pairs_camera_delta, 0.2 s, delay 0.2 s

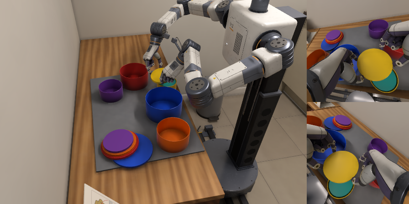R 12 -184 1426, 32 83 45, -81 48 -32, 36, tips 11 11 124, 13 82 125, 6 44 69, -10 41 62, -21 40 56. L 76 -126 1357, -7 48 87, 80 -50 34, 37, tips 11 -11 124, 13 -82 125, 6 -44 70, -10 -41 62, -22 -40 56. Base. Camera 935, -1 -76 -64

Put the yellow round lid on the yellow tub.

R: position x=+26 y=+0 z=+48 rotation rx=+0.1 ry=-2.6 rz=-3.0 grip=-4 thumb thumb_x=+4 thumb_y=+3 thumb_z=+0 index index_x=+2 index_y=-3 index_z=+0 middle middle_x=+0 middle_y=+0 middle_z=+1 ring ring_x=+0 ring_y=+0 ring_z=+0 little little_x=+0 little_y=+0 little_z=+1 | L: position x=+26 y=-5 z=+55 rotation rx=+0.7 ry=-1.9 rz=-2.2 grip=-15 thumb thumb_x=+4 thumb_y=-3 thumb_z=+0 index index_x=+2 index_y=+4 index_z=+0 middle middle_x=+0 middle_y=+0 middle_z=+1 ring ring_x=+0 ring_y=+0 ring_z=+1 little little_x=+1 little_y=+0 little_z=+1 | base forward=+0 left=+0 turn_left=+0.0
